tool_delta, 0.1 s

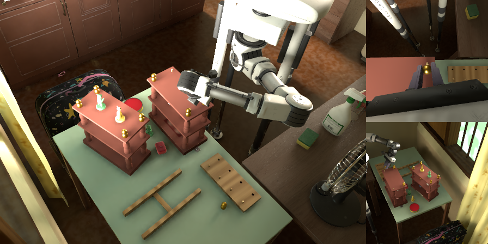R 139 979 878, 35 84 42, 76 0 -65, 21. Base. Camera 1276, 4 79 61, 100 -5 0

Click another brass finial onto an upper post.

R504500504500500500480
